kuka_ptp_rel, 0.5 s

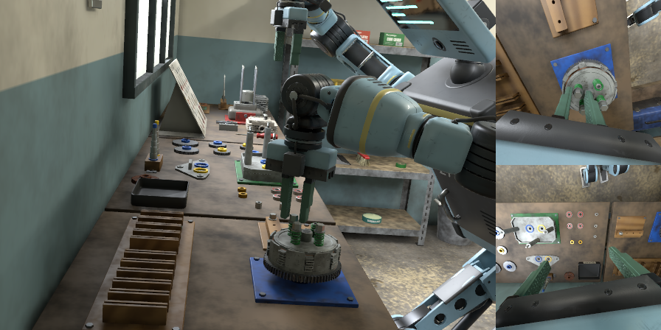R joints 169 49 -97 92 -58 115 -131, 458 -295 362, 0 0 -100, 0 100 0, 110. L joints 127 33 -82 86 92 -99 102, 583 177 123, 0 -2 -100, -75 66 -1, 24. Torso joints 285. Base. Camera 946 1064 434, -28 -93 -24, -96 27 8

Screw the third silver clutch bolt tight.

L: PTP_REL {A1 0.16, A2 0.21, A3 -0.25, A4 0.28, A5 0.11, A6 0.29, A7 38.01}
L: GRIP(0.0)
